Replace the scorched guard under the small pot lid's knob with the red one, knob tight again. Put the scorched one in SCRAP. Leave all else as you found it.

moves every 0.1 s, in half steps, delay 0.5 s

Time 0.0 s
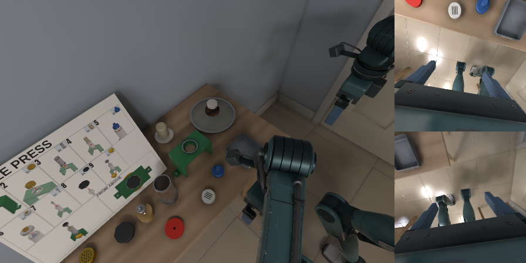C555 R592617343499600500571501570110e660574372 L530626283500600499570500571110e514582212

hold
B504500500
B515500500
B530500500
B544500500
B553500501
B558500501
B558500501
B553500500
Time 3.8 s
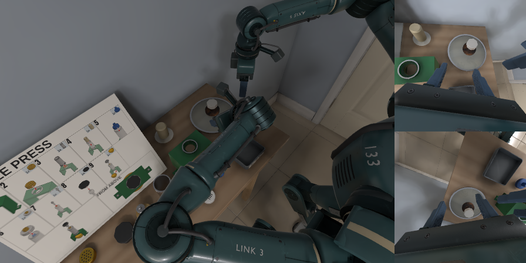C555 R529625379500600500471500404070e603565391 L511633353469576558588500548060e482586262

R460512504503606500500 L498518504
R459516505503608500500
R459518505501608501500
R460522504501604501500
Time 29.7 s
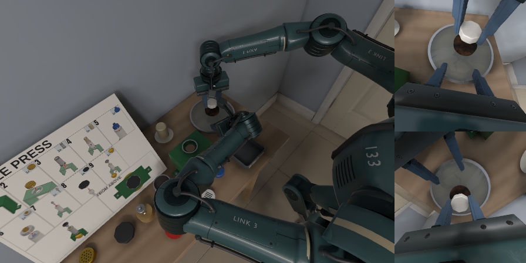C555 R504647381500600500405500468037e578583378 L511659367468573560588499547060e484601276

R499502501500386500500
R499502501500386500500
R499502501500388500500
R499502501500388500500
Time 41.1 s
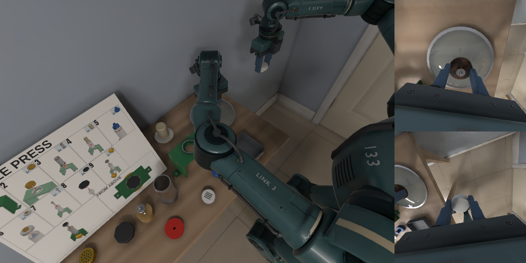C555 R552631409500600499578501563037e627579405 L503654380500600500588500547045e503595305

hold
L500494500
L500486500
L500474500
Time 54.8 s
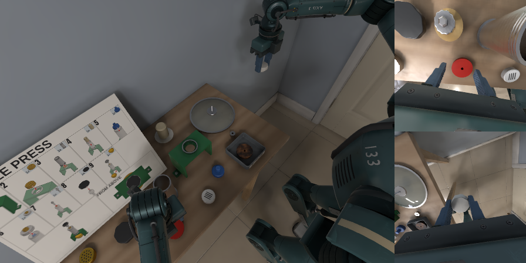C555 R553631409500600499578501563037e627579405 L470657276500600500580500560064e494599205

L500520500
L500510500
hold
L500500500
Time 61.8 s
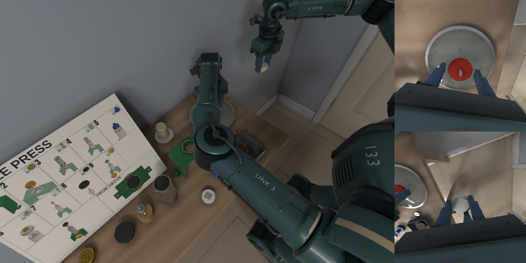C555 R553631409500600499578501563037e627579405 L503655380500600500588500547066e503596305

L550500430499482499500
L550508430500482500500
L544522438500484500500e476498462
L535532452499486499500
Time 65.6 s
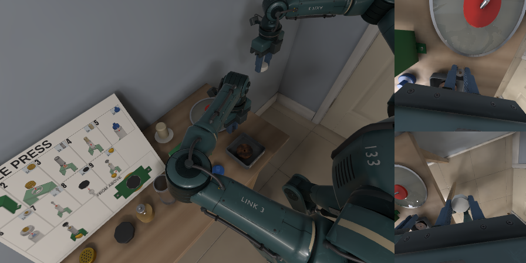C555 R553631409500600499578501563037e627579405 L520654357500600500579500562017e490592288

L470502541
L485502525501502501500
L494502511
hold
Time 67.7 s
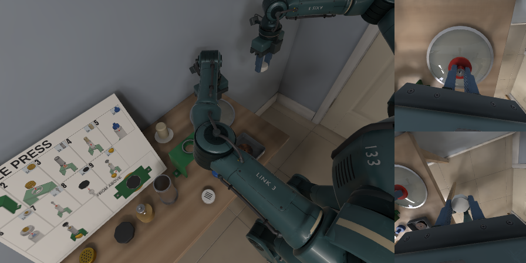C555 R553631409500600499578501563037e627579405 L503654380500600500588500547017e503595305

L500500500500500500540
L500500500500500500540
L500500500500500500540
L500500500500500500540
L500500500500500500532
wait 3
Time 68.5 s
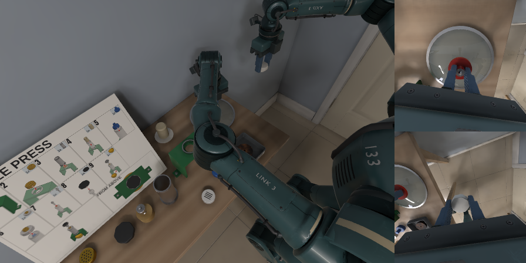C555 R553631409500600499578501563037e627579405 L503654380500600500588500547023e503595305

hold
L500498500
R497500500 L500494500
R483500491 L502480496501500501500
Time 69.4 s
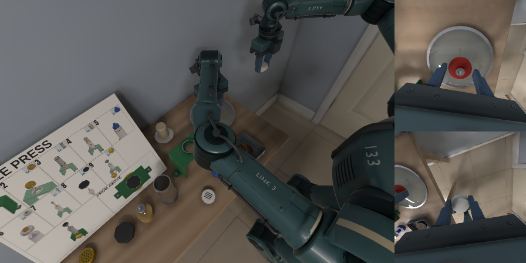C555 R552631409500600499578501563037e627579405 L503653380500600500588500547060e503595305

R413504449501474501500 L520504466541500522500e464488430
R416506452501466501500 L519514467541500522500
R419512455500462503500 L517526474541500522500
R421516455499462501500 L511542485539500522500
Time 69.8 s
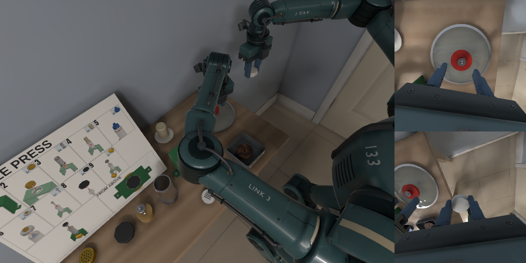C555 R540632402500600499577500563037e617579403 L505649375491598515588501547060e496591296

R426526457500464500500 L506546495529500517500
R432540462501464501500 L501538499514500506500
R449546471501470501500 L500528500
R472542485501480501500 L499522501
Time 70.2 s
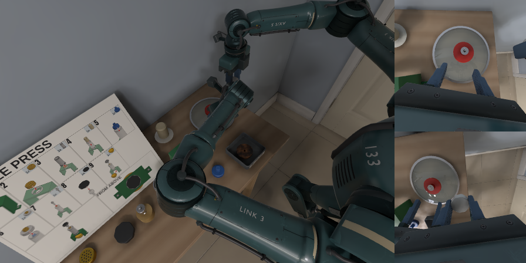C555 R522633392500600499562500578037e599580395 L509650368476586545588500547060e487589281

R490530495501488501500 L500518500
R499516501
R499504501
hold
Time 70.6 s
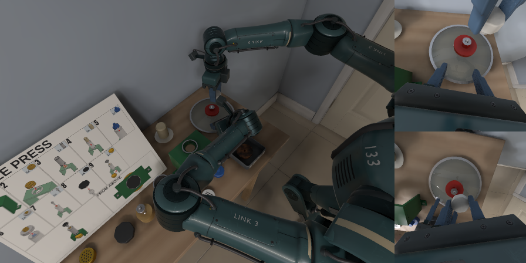C555 R506640383500600499539501592037e583586384 L510659367468574559588500547060e485597277

hold
hold
hold
R500500503
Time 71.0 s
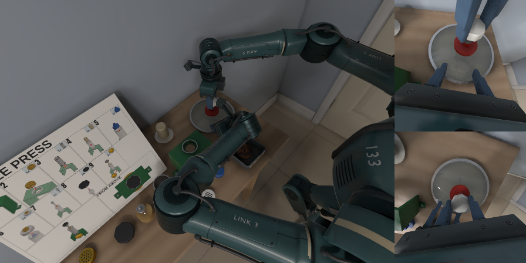C555 R504645381500600500532500595037e579590381 L510659367469573561588499547059e484599276

hold
hold
R499500501
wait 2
R499504501
R497506500
R497508500
R499508501
R499508501
R500508500
R500508500
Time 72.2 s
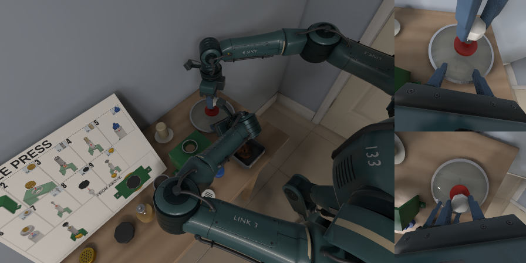C555 R504645381500600500532500595037e579590381 L510659367469573561588499547059e484599276

R499506501497504500500
R500504500499526499500
R500504500500554500500
R500504500499582499500e500492497
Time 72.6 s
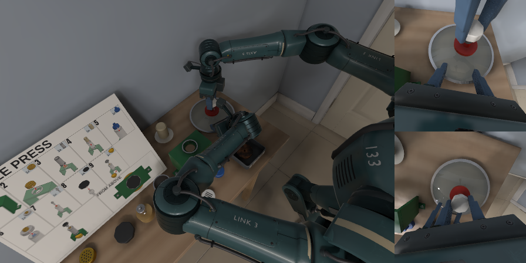C555 R504646381500600500532500595037e579591381 L510659367469573561588499547059e484599276

R500504500499602499500
R500504500500610500500
R500504500500610500500
R500504500499610499500
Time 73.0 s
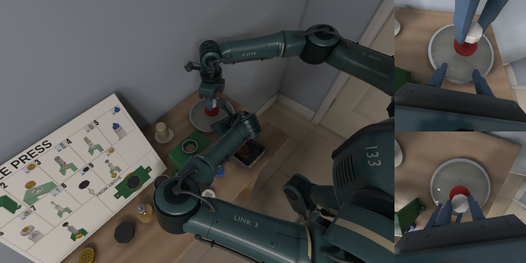C555 R504647381500600500539501592037e579591381 L510659367469573560588499547059e484599276

R499504501500612500500
R499504501500612500500
R499504501500610500500
R499504501500612500500
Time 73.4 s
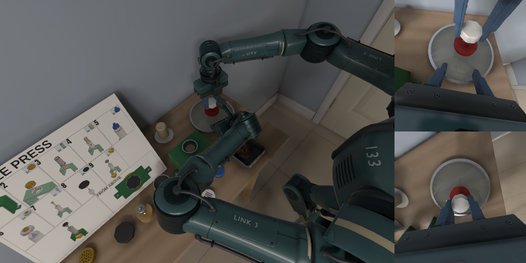C555 R504647381499600500590501544037e579589380 L510659367468573560588499547059e484599276

R497504500500612500500e500488494
R499504501500610500500
R499504501500610500500
R499504501500610500500
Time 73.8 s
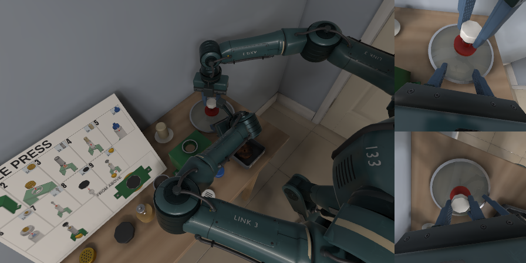C555 R504647381500600500593500464037e579588380 L510659367468573560588499547059e484599276

R499504501500612500500
R499504501500612500500
R499504501500612500500
R499504501500610500500
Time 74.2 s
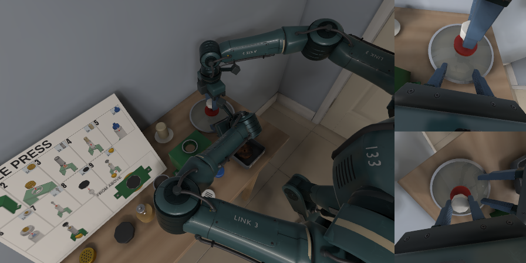C555 R504647381500600500536500407037e579586379 L510659367468573561588499547059e484599276

R499504501500612500500
R499504501500610500500
R499504501500610500500e496484490
R499504501501610499500
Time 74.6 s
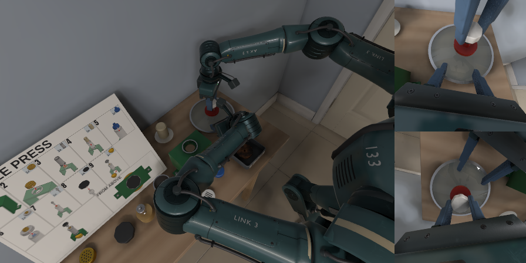C555 R504647381500600499455499411037e579585379 L510659367468573561588499547059e484599276

R500504503500612500500
R500504503500612500500
R501504501500610497500
R501504501499610499500
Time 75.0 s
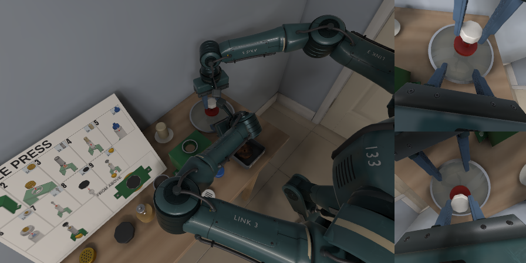C555 R504647381499600499404499472037e578584378 L510659367468573560588499547059e484599276

R501504501500604500500
R501504501499566499500
R501504501499524499500
hold
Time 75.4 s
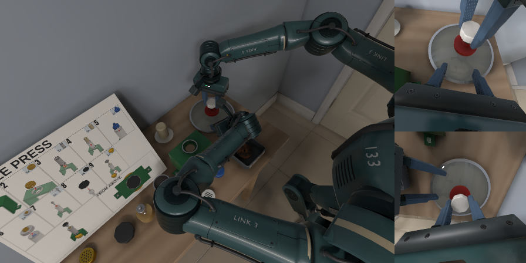C555 R504647381499600499415500552037e578581376 L510659367468573561588499547059e484599276

hold
R501504501499498499514
hold
hold
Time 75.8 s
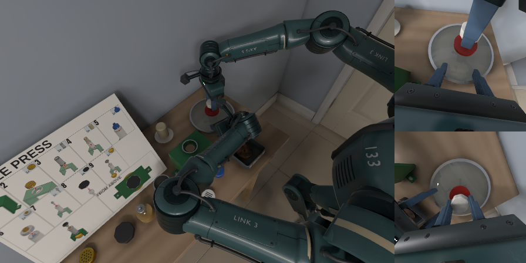C555 R504647381499600499467500595037e577579375 L510659367469573561588499547059e484599276

R499500501500500500500
R499500501500492500500
R499502501500452500500
R499502501500410500500
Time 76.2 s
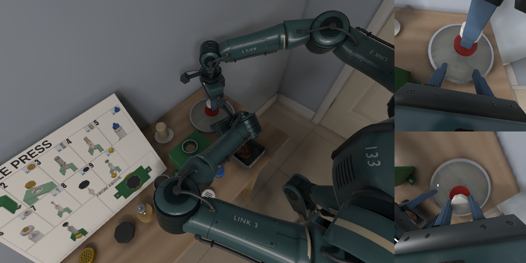C555 R504647381500600499469501595040e577579375 L510659367468573560588499547059e484599276

R499502501500392500500
R499502501500388500500
R499502501500386500500
R499502501500388500500
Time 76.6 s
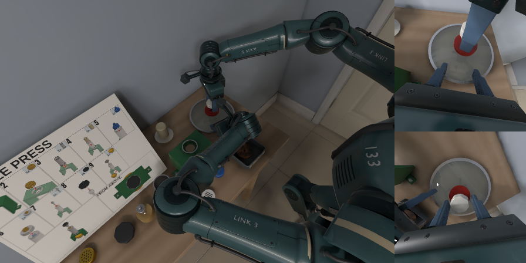C555 R504648381500600499467501594051e577580375 L510659367469573560588499547059e484599276

R499502501500388500500
R500502500500386500500
R500502500500388500500
R499502501500388500500
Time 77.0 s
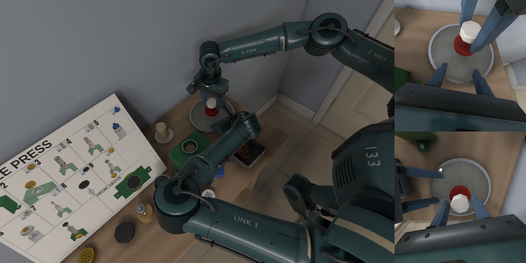C555 R504648381500600499412500547051e578582377 L510659367469573560588499547059e484599276

R499502501499386499500
R500502503499388499500e501504501
R500502503500388500500
R499500501499388501500
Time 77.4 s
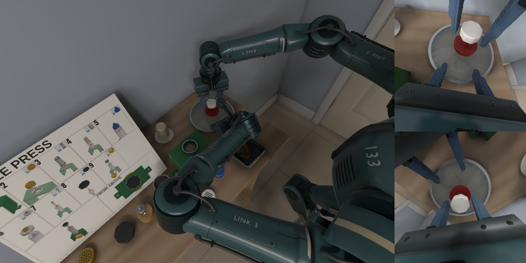C555 R504648381500600500406500465051e578584378 L510659367469573560588499547059e484599276

R499502501499388501500
R499502501500386500500
R499502499500386500500
R497502500500388500500
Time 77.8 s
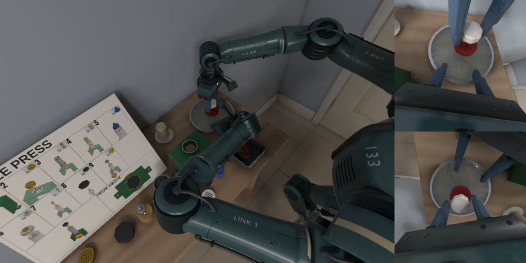C555 R504648381500600500464500407051e578586379 L510659367469573560588499547059e484599276

R500502503500388500500
R499502501500386500500
R499502501500388500500
R499502501500388500500
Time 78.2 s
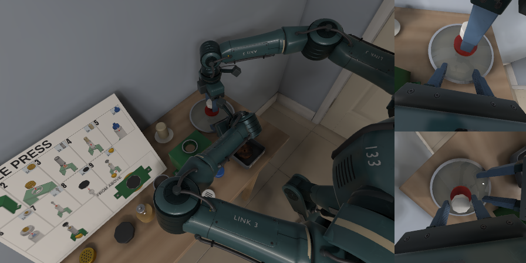C555 R504648381499600500546500411051e579587380 L510659367468573560588499547059e484599276

R500502503500388500500
R500502503499388499500
R500502500499386499500e497502497
R499502501500394500500
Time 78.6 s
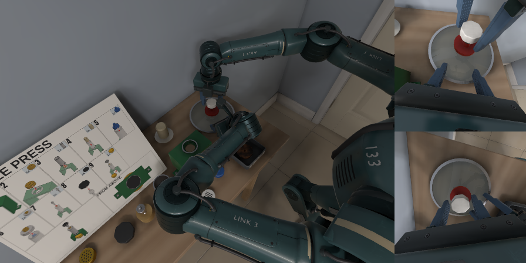C555 R504648381499600500597501475051e579589380 L510659367468573560588499547059e484599276

R499502501500434500500
R499502501500476500500
hold
hold
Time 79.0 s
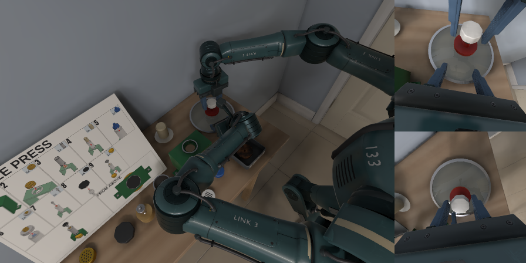C555 R504648382500600499583501556051e579591381 L510659367468573560588499547059e484599276

R500498500500502500460
R500496500500502500460
R500498500500500500460
R499500501500508500460
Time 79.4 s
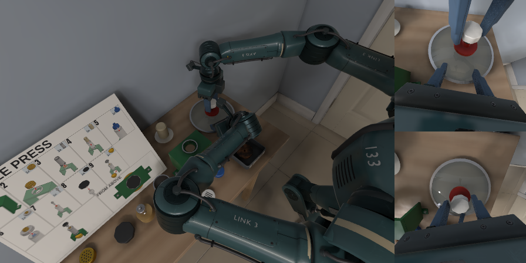C555 R504648381500600499545501589051e579591381 L510659367469573560588499547059e484599276

R499502501500546500500
R499502501500588500500
R499502501500610500500
R499502501500614500500
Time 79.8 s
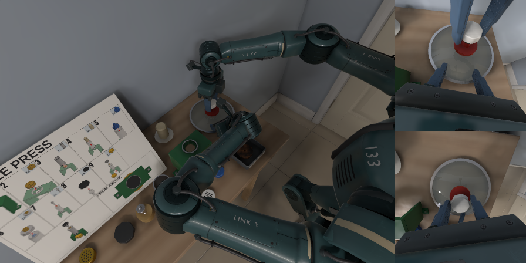C555 R504647381500600499545501589041e579591381 L510659367469573560588499547059e484599276

R499502501500614500500
R499502501500614500500e499486496
R499502501500612500500
R499502501500614500500
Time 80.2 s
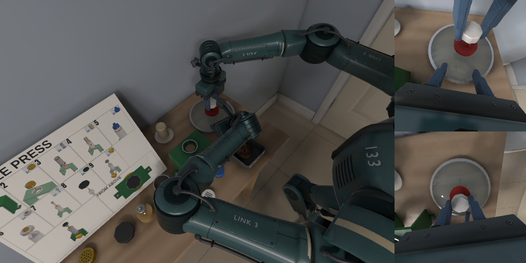C555 R504647381500600499572501569038e579590381 L510659367468573560588499547059e484599276

R499502501500614500500
R499502501500612500500
R499502501500612500500
R499502501500614500500
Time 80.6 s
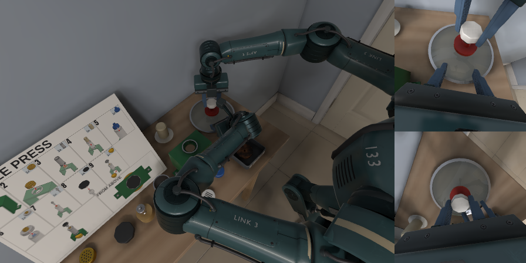C555 R504647381499600499600501491038e579589380 L510659367468573560588499547059e484599276

R499502501500614500500
R499502501500612500500
R499502501500614500500
R499502501500614500500
